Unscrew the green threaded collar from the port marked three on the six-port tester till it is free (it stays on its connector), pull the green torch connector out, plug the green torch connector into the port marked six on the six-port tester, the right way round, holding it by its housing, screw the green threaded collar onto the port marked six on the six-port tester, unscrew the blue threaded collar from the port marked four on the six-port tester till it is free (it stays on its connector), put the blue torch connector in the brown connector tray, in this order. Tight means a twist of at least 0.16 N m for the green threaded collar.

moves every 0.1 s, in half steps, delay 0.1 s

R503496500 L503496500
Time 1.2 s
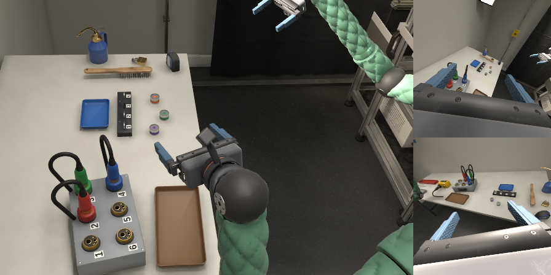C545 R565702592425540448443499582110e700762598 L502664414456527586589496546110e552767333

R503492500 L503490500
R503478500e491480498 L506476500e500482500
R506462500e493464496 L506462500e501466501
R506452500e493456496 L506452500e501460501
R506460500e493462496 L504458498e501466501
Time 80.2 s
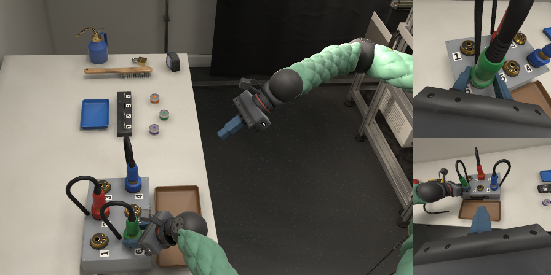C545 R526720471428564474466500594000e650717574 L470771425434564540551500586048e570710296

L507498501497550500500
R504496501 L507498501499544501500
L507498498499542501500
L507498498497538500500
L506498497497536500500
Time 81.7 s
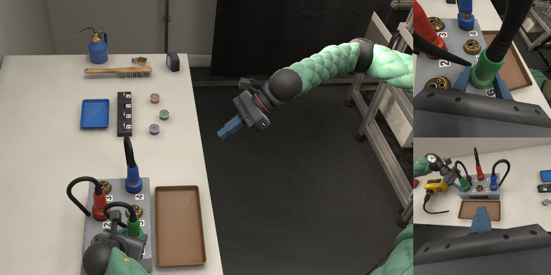C545 R526720471428564474466500594000e650717574 L473771425531564570592500460048e555704311

R504496498 L503498500500530503500
L500498500500512503500
hold
R503496500 L500498500
hold
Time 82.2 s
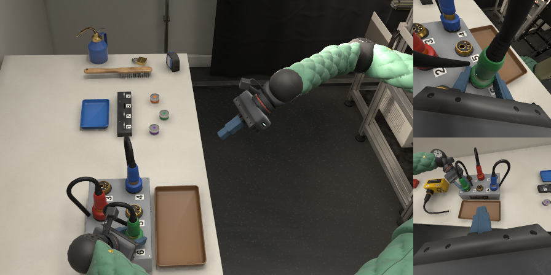C545 R526720471428564474466500594000e650717574 L473771425540564566585500448048e551703315

L501496501500500500500
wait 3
L501498501499500501511
L501498501500496503500
L499498501500480503500
L499494501499462501500
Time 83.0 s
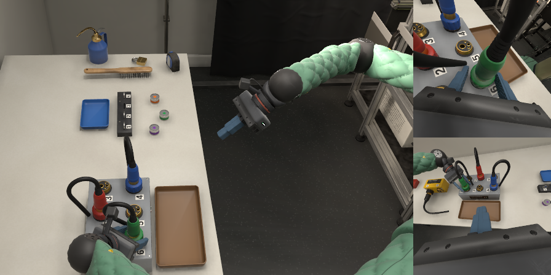C545 R526720471428564474466500594000e650717574 L473772425538564567587500450059e552704313

L500494500500446500500
L500496500500432500500
L499496499500424500500
L497496500501426501500e542506463
L497496500501436501500
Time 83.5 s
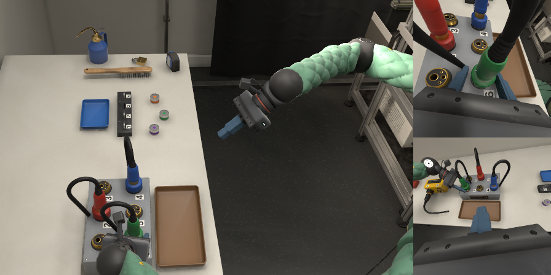C545 R526720471428564474466500594000e650717574 L472772425496565576600500505059e567706299

R501498501 L499494501501450501500
L500496500500454500500
L501496499500458500500
L501496499500460500500e497492503
L501496499501462501500
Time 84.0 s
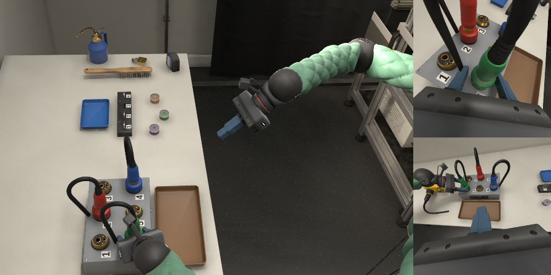C545 R526720471428564474466500594000e650717574 L471772425463565567588500548059e571703295

L500494500501464501500e492508509
L501496499500462500500
L500494500500458500500
L501498499500456500500
L500496497500452500500
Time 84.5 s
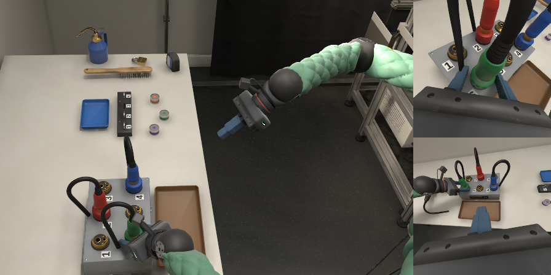C545 R526720471428564474466500594000e650717574 L470772424442564550565500576059e571705295

L500496494500440500500
L500494494499430501500
L500494494499424501500
L501496493500424500500
L503498494500422500500
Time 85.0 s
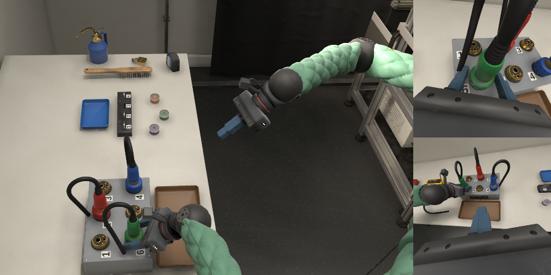C545 R526720471428564474466500594000e650717574 L469771423424564509511500599059e558704307

L505498494500422500500
L505498494499424499500
L507496493499424499500
R504496498 L508496494499422499500
Re493504493 L510498495499424499500e437484602
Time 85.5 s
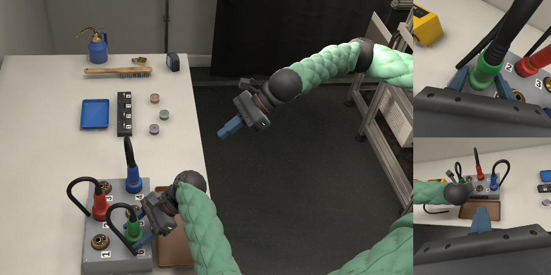C545 R526720471428564474466500594000e650717574 L470771421435564458445499583059e540701330

L508498497499426499500e444484597
L508492497499432499500e455488588
L510496498500444497500
L507496498501460499500
L506496497500480500500
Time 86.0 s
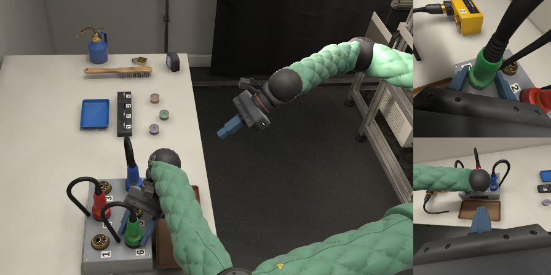C545 R526720471428564474466500594000e650716574 L471772421470564429408499539059e532698347

hold
hold
L503496503
hold
L503496500500500500460
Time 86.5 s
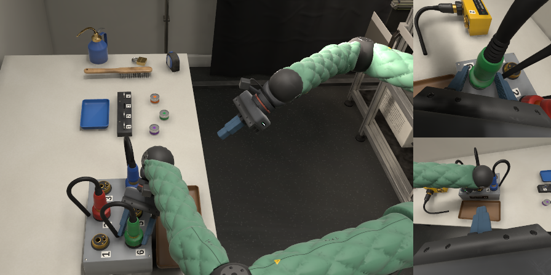C545 R526720471428564474466500594000e650716574 L471772421474564428406499534059e531698348

L503496500501500499460
L503496500501504499460
R504496501 L500496500500520500460
L499496501500540500490
L497496500500558500490
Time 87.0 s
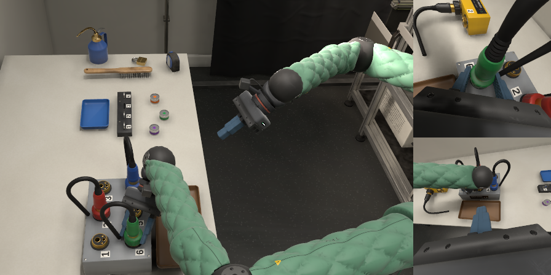C545 R526720471428564474466500594000e650716574 L471772421467564431410500543049e533699344

L499496501500568500490
R504496498 L499496501500574500500
L500496503500574500500
R503498500 L500496503500574500500
L502496504500576500500
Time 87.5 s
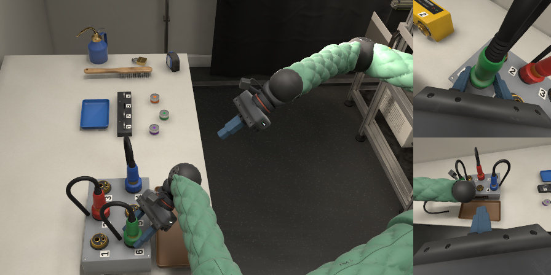C545 R526720471428564474466500594000e650717574 L470772422432565465454500589049e545702322

L502496504500574500500
L503496503500574500500e569518427
L504496504500574500500
L506498503500572500500
L506498503500572500500e552512455
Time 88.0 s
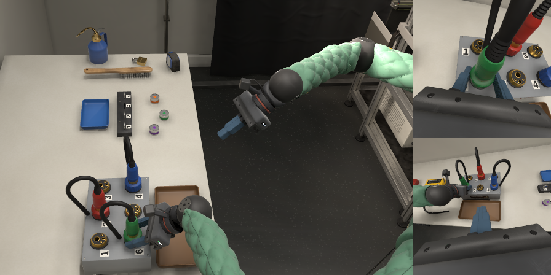C545 R526720471428564474466500594000e650717574 L469772424425564517522500597049e563706301

L507498501500568500500
L508498500500556500500
L508498500500546500500
R504496501 L508498500500542500500
L507498498499540499500
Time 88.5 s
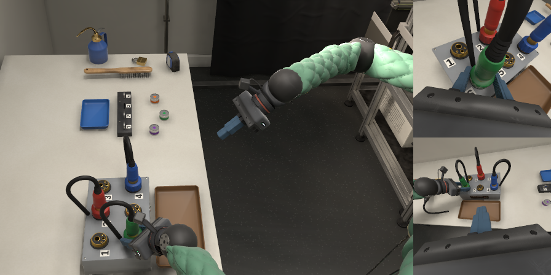C545 R526720471428564474466500594000e650717574 L470772425445564554570500571049e571705295

L507498498499538499500
L506498497500536500500
L506498497500536500500
L506498497500536500500
L506498497499542499500
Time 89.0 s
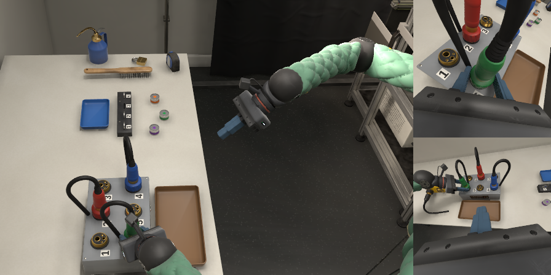C545 R526720471428564474466500594000e650717575 L471772426468564570591500542049e570704295

L506498497499548499500
L506498497500554500500
L508500497500564500500
L508498497500570500500
L506498497500568500500
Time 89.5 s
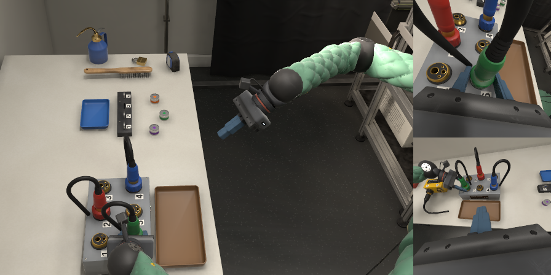C545 R526720471428564474466500594000e650717575 L472772426507564576600500492049e561705304

L506498497500564500500
L504498498500550500500
R504496498 L503498500500534500500
L501498499500516500500
hold
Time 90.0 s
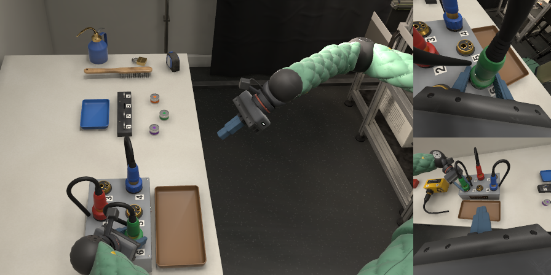C545 R526720471428564474466500594000e650717574 L473772425540564566586500448049e551703315

R503496500
hold
L503496500
hold
hold
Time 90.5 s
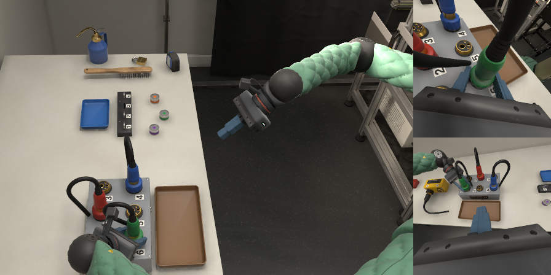C545 R526720471428564474466500594000e650717574 L473772425540564566585500448049e551703315

L501496501
R504496501 L501496501500500500510
hold
L500498500500496500500
L500498500500480500500
R504496498 L501496501499460501500
